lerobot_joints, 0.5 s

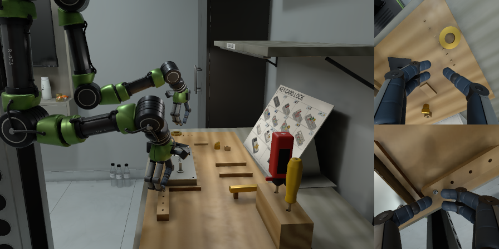R joints 9 -11 113 33 -91 110, 408 -225 43, -4 -9 -99, -42 -90 10, 14, tips 0 -16 130, 12 15 131, -12 15 130. L joints 7 -1 112 -26 -80 -140, 489 317 96, 0 1 -100, 66 75 0, 21, tips 0 20 145, 12 -19 146, -12 -19 146. Torso joints 719. Base. Camera 439 -1056 465, 5 96 -27, 100 -5 0
{"right_j1.pos": 8.8, "right_j2.pos": -10.7, "right_j3.pos": 113.2, "right_j4.pos": 32.5, "right_j5.pos": -91.3, "right_j6.pos": 110.5, "right_grip.pos": 11, "right_thumb_x.pos": 0.0, "right_thumb_y.pos": -15.8, "right_thumb_z.pos": 129.7, "right_index_x.pos": 11.5, "right_index_y.pos": 15.1, "right_index_z.pos": 130.7, "right_middle_x.pos": -11.5, "right_middle_y.pos": 14.8, "right_middle_z.pos": 130.5, "left_j1.pos": 6.6, "left_j2.pos": -1.3, "left_j3.pos": 111.8, "left_j4.pos": -26.4, "left_j5.pos": -79.7, "left_j6.pos": -140.1, "left_grip.pos": 17, "left_thumb_x.pos": 0.0, "left_thumb_y.pos": 19.9, "left_thumb_z.pos": 145.5, "left_index_x.pos": 11.5, "left_index_y.pos": -18.7, "left_index_z.pos": 146.3, "left_middle_x.pos": -11.5, "left_middle_y.pos": -18.6, "left_middle_z.pos": 146.3, "t1.pos": 718.6, "forward.pos": 0.0, "left.pos": 0.0, "turn_left.pos": 0.0}

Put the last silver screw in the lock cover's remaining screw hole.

{"right_j1.pos": 8.8, "right_j2.pos": -10.4, "right_j3.pos": 112.0, "right_j4.pos": 32.6, "right_j5.pos": -90.6, "right_j6.pos": 109.9, "right_grip.pos": 11, "right_thumb_x.pos": 0.0, "right_thumb_y.pos": -15.7, "right_thumb_z.pos": 129.8, "right_index_x.pos": 11.5, "right_index_y.pos": 15.0, "right_index_z.pos": 130.8, "right_middle_x.pos": -11.5, "right_middle_y.pos": 14.3, "right_middle_z.pos": 130.6, "left_j1.pos": 6.6, "left_j2.pos": -1.3, "left_j3.pos": 111.8, "left_j4.pos": -26.4, "left_j5.pos": -79.7, "left_j6.pos": -140.1, "left_grip.pos": 17, "left_thumb_x.pos": 0.0, "left_thumb_y.pos": 20.2, "left_thumb_z.pos": 145.6, "left_index_x.pos": 11.5, "left_index_y.pos": -18.6, "left_index_z.pos": 146.7, "left_middle_x.pos": -11.5, "left_middle_y.pos": -18.5, "left_middle_z.pos": 146.7, "t1.pos": 718.6, "forward.pos": 0.0, "left.pos": 0.1, "turn_left.pos": 0.0}
